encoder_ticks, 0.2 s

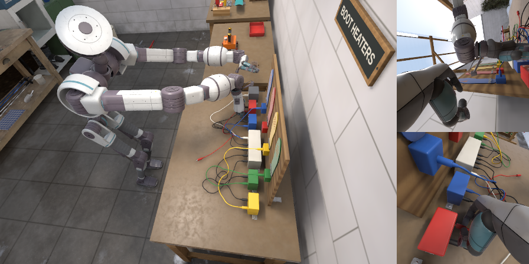R joints 115 -2 -111 50 -93 79 -25, 906 115 27, 23 38 -90, -9 -91 -41, 0, tips 24 45 133, 27 71 135, 9 55 79. L joints 84 37 -45 53 -16 62 24, 978 255 253, 81 -58 -7, 44 69 -57, 11, tips 24 -36 133, 26 -80 135, 9 -54 93. Torso joints 444. Base. Camera 874 -929 1127, -18 60 -78, 98 14 -11
3351,2025,784,2612,992,2951,1766,0,24,45,133,27,71,135,9,55,79,2999,2474,1534,2655,1864,2756,2323,11,24,-36,133,26,-80,135,9,-54,93,444,0,0,2048

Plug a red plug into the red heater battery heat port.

3350,2024,784,2607,992,2951,1764,0,27,54,129,29,61,130,9,55,79,2999,2473,1534,2653,1864,2757,2322,11,24,-36,133,25,-80,135,9,-54,93,444,0,0,2048
